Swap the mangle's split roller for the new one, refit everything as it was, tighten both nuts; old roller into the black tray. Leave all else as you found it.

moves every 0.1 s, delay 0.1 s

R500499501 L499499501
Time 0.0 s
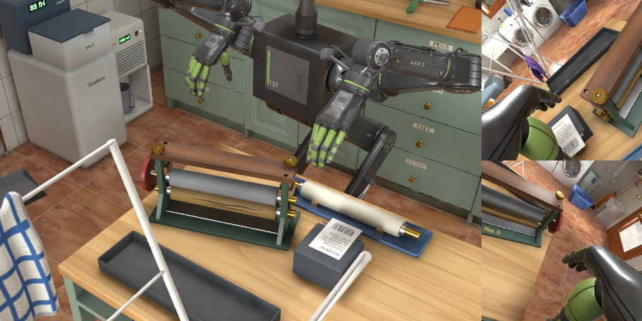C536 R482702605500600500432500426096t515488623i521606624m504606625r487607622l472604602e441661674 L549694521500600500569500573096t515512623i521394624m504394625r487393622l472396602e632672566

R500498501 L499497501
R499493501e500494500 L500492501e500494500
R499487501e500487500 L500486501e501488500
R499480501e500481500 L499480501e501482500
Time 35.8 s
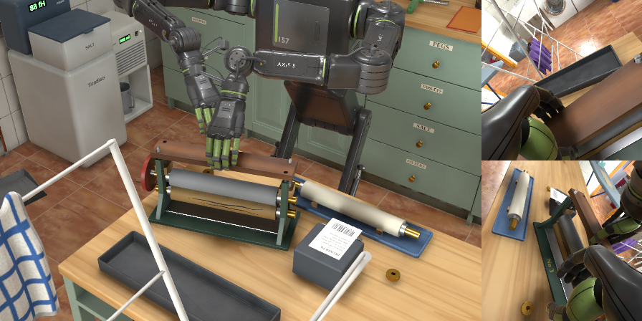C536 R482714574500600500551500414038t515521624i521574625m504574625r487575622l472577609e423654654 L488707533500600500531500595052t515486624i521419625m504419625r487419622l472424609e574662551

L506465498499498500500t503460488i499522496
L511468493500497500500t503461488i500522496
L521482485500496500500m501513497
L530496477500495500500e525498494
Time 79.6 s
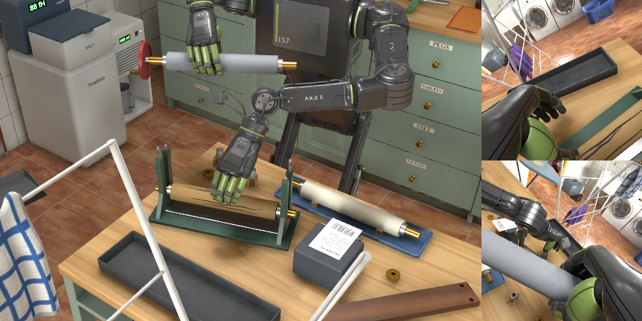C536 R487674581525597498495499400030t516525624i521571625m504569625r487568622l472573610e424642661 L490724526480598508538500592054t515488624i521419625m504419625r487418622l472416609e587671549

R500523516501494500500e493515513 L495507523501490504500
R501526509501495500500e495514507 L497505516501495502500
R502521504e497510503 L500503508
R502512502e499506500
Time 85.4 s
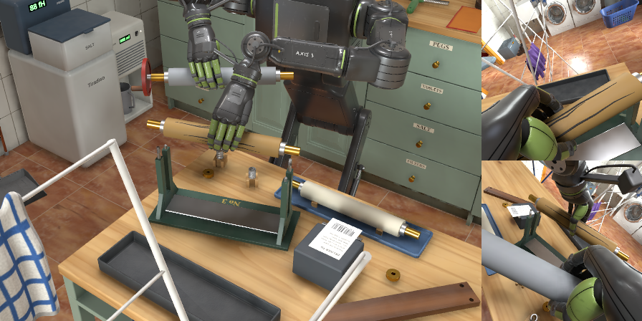C536 R487687586525597501502500400030t515525624i521570625m504569625r487567621l473573609e422648666 L487696533477597507528500596033t516477624i520428626m504430625r488430622l472427610e583658549

Lt500465487m500510497r500505499 B500501497
B500505488
B501511475
B501518462
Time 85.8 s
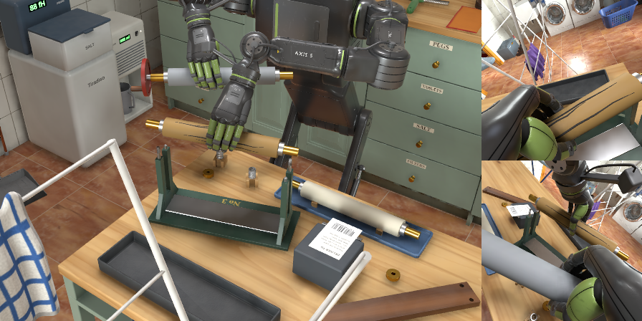C536 R486687586525597500500500400030t515525624i521570625m504569625r487568621l473573610e423648667 L486696534477597507529500596033t515477624i520428626m504430625r487430622l472427610e582658549

B501523451
B502527441
B503530433
B503533428
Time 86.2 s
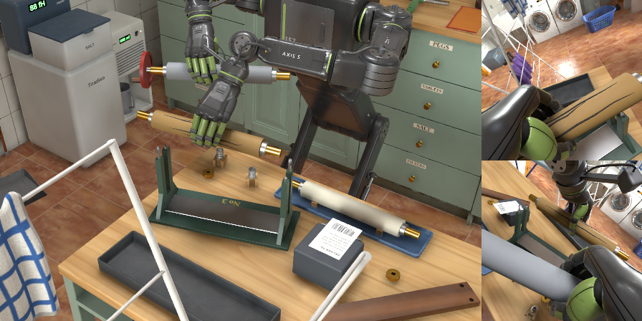C536 R485687592525597496484500401030t515525624i521570625m504569625r487568621l473573610e437648685 L476696540478597511545500589033t515477624i520428626m504430625r487430622l472427610e571658538

Lt500466488m501509497r501506498 B503534424
B503534424
B503533427
B503531431
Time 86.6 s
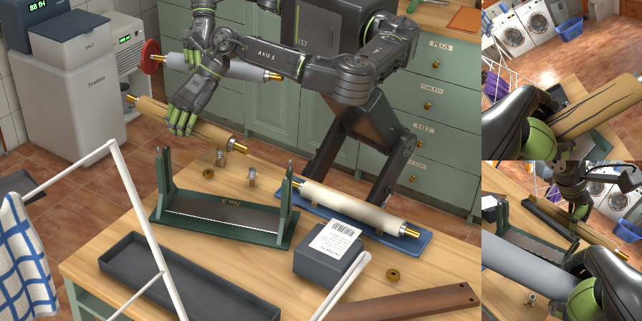C536 R483687601523597491462500408030t515525624i521570625m504569625r487568621l473573610e458648702 L462696553481597516564500577033t515477624i520429626m504430625r487430622l472427610e555658529

B502528437
B502524446
B501519457
B501514469
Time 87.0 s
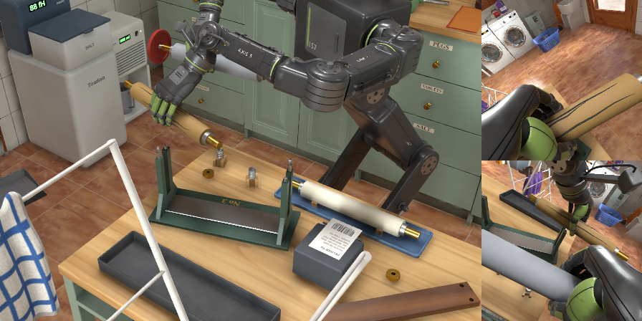C536 R483687607521597487447500415030t515525624i521570625m504569625r487568621l473573610e472648710 L455696563484597519575500566033t515477624i520429626m504430625r487430622l472427610e544658525

B500508482
Lt499466488i500521494r500505499
hold
hold
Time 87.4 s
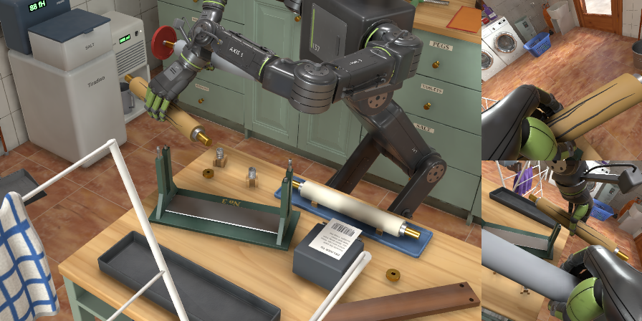C536 R484687610521597486442500418030t515525624i521570625m504569625r487568621l473573610e478648713 L453696567485597520579500561033t515477624i521429626m504430625r487430622l472427610e539658524

Rt502531489
hold
hold
L503491498
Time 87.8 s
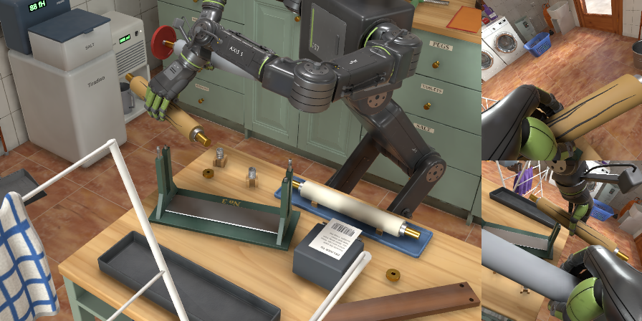C536 R484687610521597486442500418030t515525624i521570625m504569625r487568621l473573610e478648713 L453696567485597520579500561033t514477624i521429626m504430625r487430622l472427610e540658524

L503487496500499500500
L504487486t500467488i500519494
L507492474500498500500
L509497460500497500500
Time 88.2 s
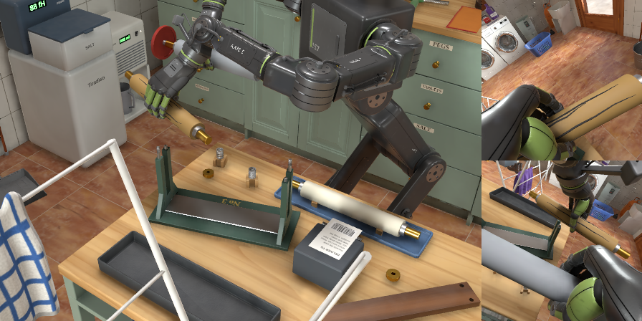C536 R484687610521597486442500418030t515525624i521570625m504569625r487568621l473573610e478648713 L453693565485597520579500562033t514477624i521429626m504430625r487430622l472427610e541657523

L511501451500496500500t500464487i500520494m500509497r501506498l501502499
L512502447500496500500t501463486e524503480
L512501447499496500500e524502482
L511501448499496500500e523505484
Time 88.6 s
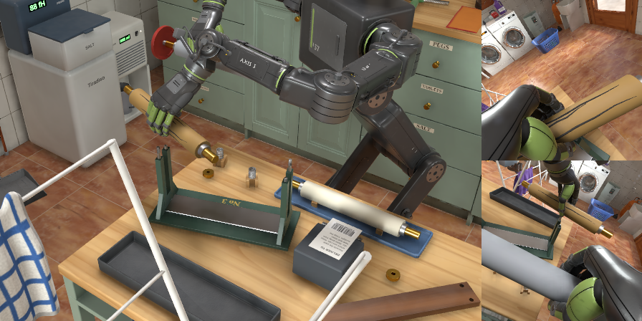C536 R484687610521597486442500418030t515525624i521570625m504569625r487568621l473573610e478648713 L457695545484597519575499566033t514478624i522429625m504430625r487430622l472426609e550659515

L511502448500496500500e521506486
L511501447500496500500e520505488
L512502447500496500500l501504500e518504490
L512502447499496500500e516503492
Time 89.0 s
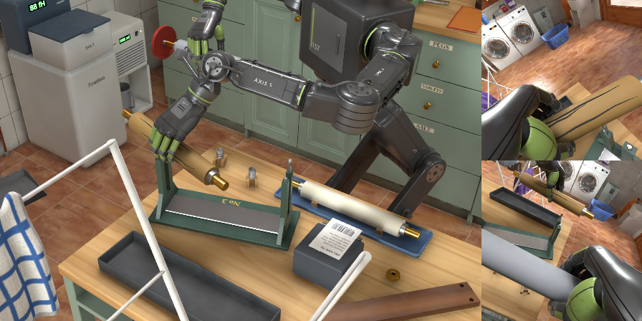C536 R484687610521597486442500418030t515525624i521570625m504569625r487568621l473573610e478648713 L461696522483597518572500570033t514477624i522429625m504430625r487430622l473426609e560661508

L511501448499496500500e513503494
L511500448499496500500e512503495
L511502448500496500500e510504496
L511507450500495500500e505505498
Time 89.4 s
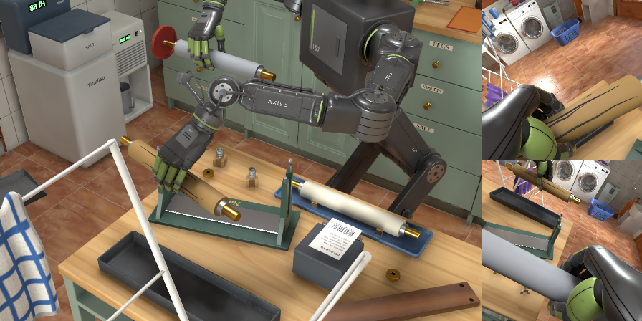C536 R484687610520597486442500418030t515525624i521570625m504569625r487568621l473573610e478648713 L466699496482597517567500574033t514478624i522429625m504430625r487430622l473426609e568663504

L511514452499495500500e503508498
L509524459499495500500e500510500
L508532467499495500500e497513501
L506540479499495500500t503463486l500503500e496517502
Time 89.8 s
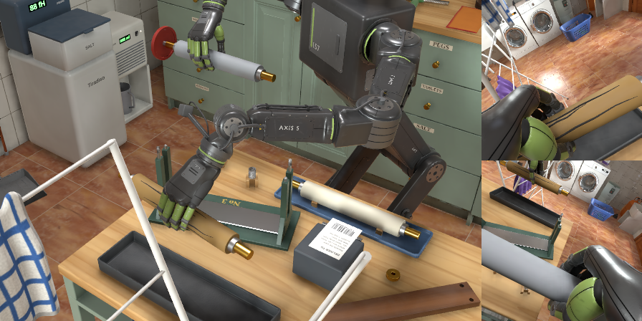C536 R484688609521597486442500418030t515525624i521570625m504569625r487568621l473573610e478648713 L469707478481597516562499579033t514478624i522429625m504430625r487430622l473426609e570666504

L504545489499496500500e495520503
L501545497e496521505
L501541501e495519505
L501528503e494513504
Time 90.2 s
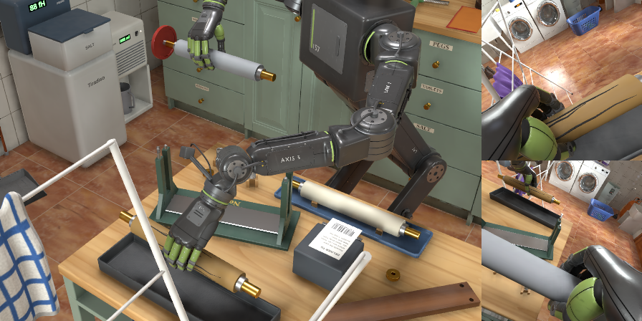C536 R484687609520597486442500418030t515525624i521570625m504569625r488568621l473573610e478648713 L470729471480597515558499582033t515477624i522429625m504430625r487430622l472427609e568676505

L502514502e496508503
L501503501e498503503
Le496501502
hold
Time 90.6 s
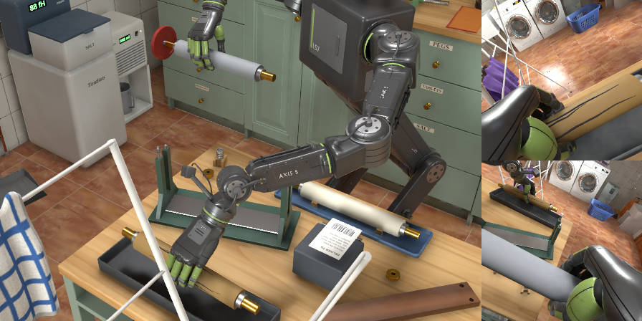C536 R484687610521597486442500418030t515525624i521570625m504569625r488568621l473573610e478648713 L470737471480597514558500582033t515477624i522429625m504430625r487430622l472427609e568679506

L501495502
L501496502
L500499503499500499500
L499504504498500497500
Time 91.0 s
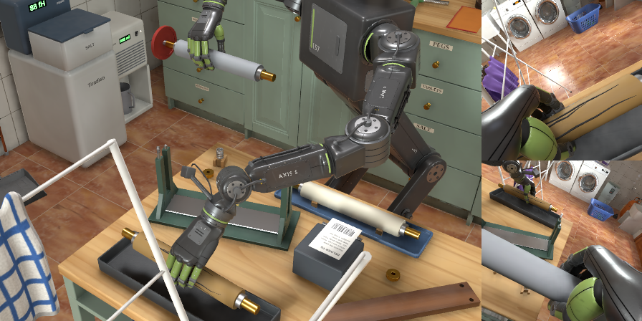C536 R484687609521597486442500418030t515525624i521570625m504569625r487568621l473573610e478648713 L470737471481597514558500582033t515477624i522429625m504430625r487430622l472427609e567679506

L498510504498500496500
L498514504498500496500
L499515503
L501514502499500499500
